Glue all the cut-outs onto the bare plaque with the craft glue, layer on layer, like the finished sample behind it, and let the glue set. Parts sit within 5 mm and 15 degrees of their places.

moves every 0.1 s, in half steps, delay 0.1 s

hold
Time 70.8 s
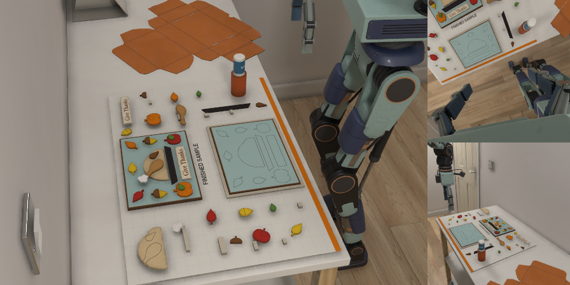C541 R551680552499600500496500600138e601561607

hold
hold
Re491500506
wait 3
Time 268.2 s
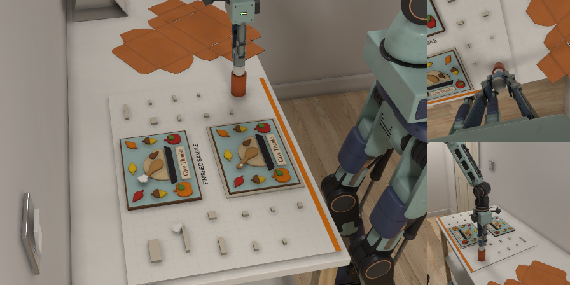C541 R517719593500600500482500598030e561580561

R500510500
R500510500
R501510502
R501510502
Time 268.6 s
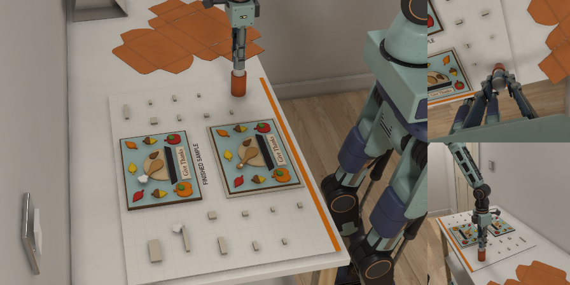C541 R517722593500600500482500598030e559581562

R500510500
R500510500
R500510500
R500508500500500500515
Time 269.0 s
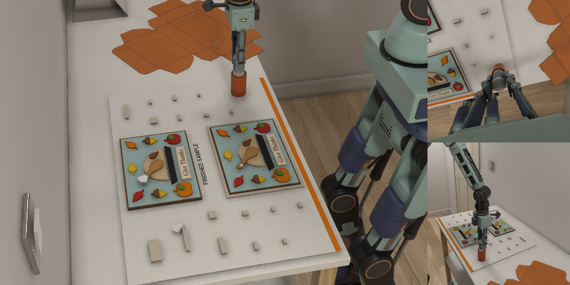C541 R517724593500600500482500598030e558582562

R500504500
R500500500
hold
hold
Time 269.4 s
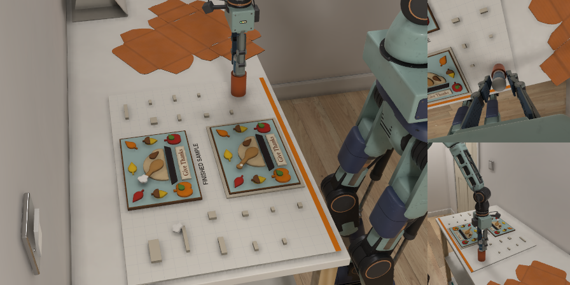C541 R517725593500600500482500598045e558583563

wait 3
R500492500500500500480
R500482500
R500460500
R499442498
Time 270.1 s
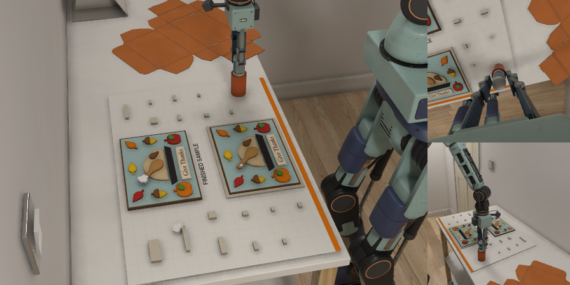C541 R517723593500600500482500598036e559582562

R498442492
R495456481
R486480456
R477504428499500498510
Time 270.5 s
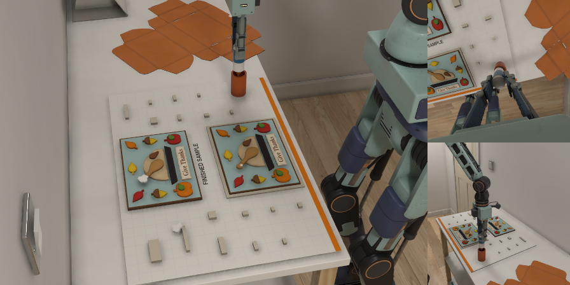C541 R516712591500600500482500598030e565576558

R469518399499498496506
R463524384
R461524384499498498500
R463522384
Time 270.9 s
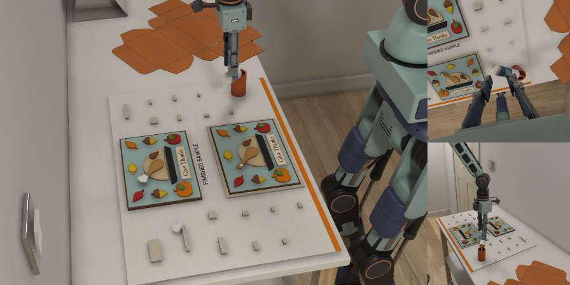C541 R510714571502600501481500598037e562577548

R465522383499500498500
R463522382498500499500
R461522384498498499500
R461522384498498499500
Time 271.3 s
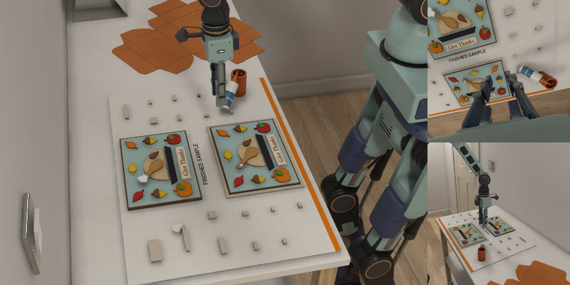C541 R502719546503600501480500598037e556582536

R463522382499498498500
R463522382499498498500e479542435
R463522384498498499500e479546437
R464522385
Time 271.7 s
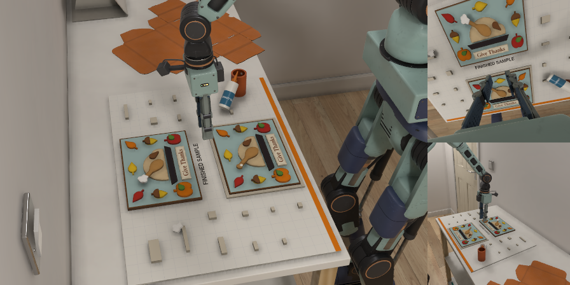C541 R493724520505600500479501598037e551590522

R464522385498500499500
R461522384498500499500
R461524382498498499500
R463524384
